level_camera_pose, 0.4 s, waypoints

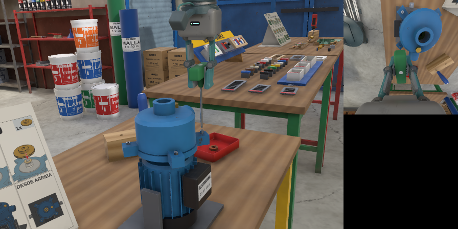R 50 138 628, -1 100 2, -91 -2 41, 20. Base. Camera 451, -2 31 95, 100 5 0
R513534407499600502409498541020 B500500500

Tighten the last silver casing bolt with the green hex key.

R513534407498600500422498438012
